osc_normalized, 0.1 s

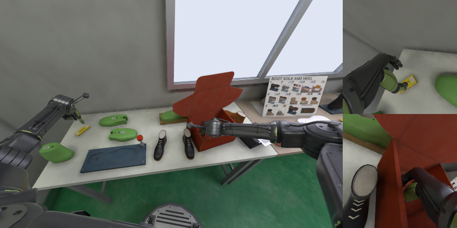R 533 -116 30, 0 0 -100, 100 -6 0, 7, tips 15 32 125, 24 54 126, 6 54 125, -10 40 65, -22 39 59. L 506 653 75, 0 -1 -100, -42 -91 0, 50, tips 15 -15 124, 23 -79 125, 6 -79 125, -10 -40 66, -22 -39 60. Base. Camera 105 14 609, 70 10 -70, 14 -99 0

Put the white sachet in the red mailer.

[0.003, 0.002, -0.010, 0.000, 0.000, 0.000, 0.94, 0.000, 0.000, 0.000, 0.000, 0.000, 0.000, 0.000, 0.000, 0.000, 0.000, 0.000, 0.000, 0.000, 0.000, 0.000, 0.000, 0.000, 0.000, 0.000, 0.000, 0.000, -0.04, 0.000, 0.000, 0.000, 0.000, 0.000, 0.000, 0.000, 0.000, 0.000, 0.000, 0.000, 0.000, 0.000, 0.000, 0.000, 0.000, 0.000, 0.000]
